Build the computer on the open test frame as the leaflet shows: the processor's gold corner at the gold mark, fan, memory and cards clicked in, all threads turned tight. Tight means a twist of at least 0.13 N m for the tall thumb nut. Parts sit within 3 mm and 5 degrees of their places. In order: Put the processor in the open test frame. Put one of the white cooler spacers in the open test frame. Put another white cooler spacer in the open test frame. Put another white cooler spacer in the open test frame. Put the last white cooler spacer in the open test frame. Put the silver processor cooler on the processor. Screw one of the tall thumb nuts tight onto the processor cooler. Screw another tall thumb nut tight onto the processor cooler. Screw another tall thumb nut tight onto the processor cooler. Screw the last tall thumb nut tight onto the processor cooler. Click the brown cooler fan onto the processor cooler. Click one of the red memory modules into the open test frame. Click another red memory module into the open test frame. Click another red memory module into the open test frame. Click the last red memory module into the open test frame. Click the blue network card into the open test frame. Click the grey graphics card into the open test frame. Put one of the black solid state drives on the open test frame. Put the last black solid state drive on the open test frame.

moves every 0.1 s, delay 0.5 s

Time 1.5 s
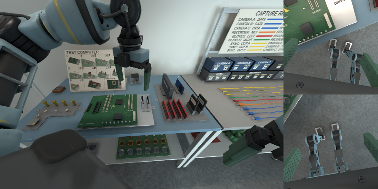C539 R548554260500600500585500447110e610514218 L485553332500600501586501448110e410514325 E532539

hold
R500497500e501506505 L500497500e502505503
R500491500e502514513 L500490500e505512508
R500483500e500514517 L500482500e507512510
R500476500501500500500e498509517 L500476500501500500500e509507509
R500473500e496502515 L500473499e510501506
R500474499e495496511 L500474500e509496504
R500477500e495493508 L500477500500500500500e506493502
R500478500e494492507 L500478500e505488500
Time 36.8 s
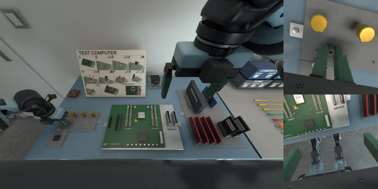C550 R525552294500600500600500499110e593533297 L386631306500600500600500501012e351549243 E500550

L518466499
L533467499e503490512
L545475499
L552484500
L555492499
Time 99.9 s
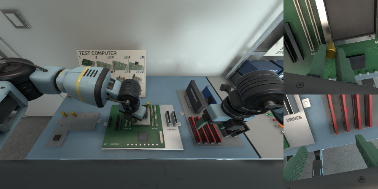C550 R563597289500600500600500501084e633547259 L484618306500600501589500454018e409545302 E500550

hold
hold
L500498500
L500488500500499500500
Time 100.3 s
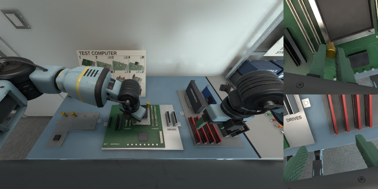C550 R563597289500600500600500501084e633547259 L484618306500600501585500447018e409545302 E500550

L496477501500498500500
L481475503500494500500
L465480505500490500500
L455491506499490500500
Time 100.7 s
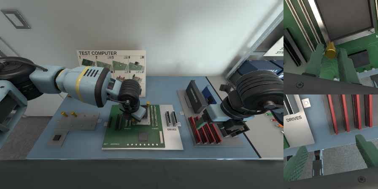C550 R563597289500600500600500501084e633547259 L484618306500600500584500446026e409545302 E500550

L451501507500491500500e457498479
L450506508500492500500e458500476
L451506508500492500500e460502474
L450506508500492500500e461503471
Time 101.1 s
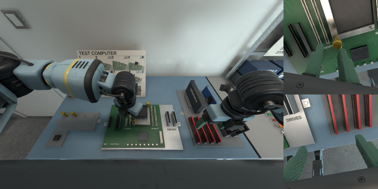C550 R562597289500600500600500501084e633547259 L478609307500600501588501452026e405541301 E500550

L450507508500491500500e465504470
L450506508500491500500e468503469
L450507508500491501500
L450507508500492501500
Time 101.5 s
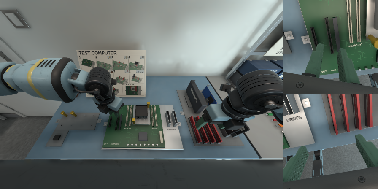C550 R563597289500600500600500501084e633547259 L457609310500600501593500464026e386539291 E500550

L451506508500492500500
L450506508500491500500
L450506508500491500500
L451506508500492500500e486500475
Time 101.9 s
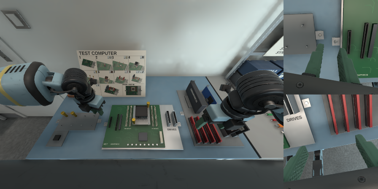C550 R563597289500600500600500501084e633547259 L438612312500600500597500475026e371541278 E500550

L454506508500492500500
L463504506500494500500
L474503504500496500500
L487501502
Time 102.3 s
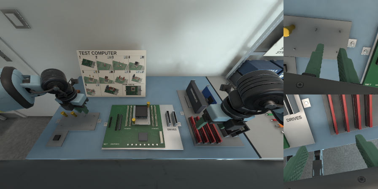C550 R563597289500600500600500501084e633547259 L413615316500600500599500489026e360543265 E500550

L496501501500499501500
hold
L500500500
hold
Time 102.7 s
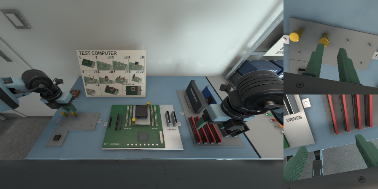C550 R563597289500600500600500501084e633547259 L397617318501600500600499499026e356544256 E500550

hold
L500509500500500500508
L500518500
L500521500
